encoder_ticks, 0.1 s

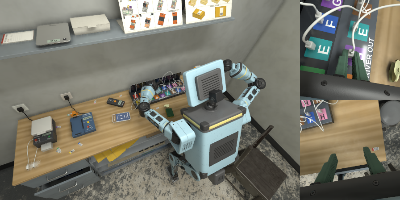R joints 154 71 -96 120 103 -98 50, 431 -343 1104, 27 1 -96, 0 -100 -1, 55. L joints 107 25 -83 65 111 -64 -58, 628 62 871, -1 -61 -79, -100 0 1, 10. Torso joints 388. Base. Camera -227 657 2036, 54 -30 -78, -41 -91 6
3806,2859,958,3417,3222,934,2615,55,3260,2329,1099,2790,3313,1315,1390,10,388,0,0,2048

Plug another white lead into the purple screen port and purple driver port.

3809,2857,960,3415,3224,931,2615,55,3270,2325,1077,2782,3326,1318,1381,0,386,0,0,2048
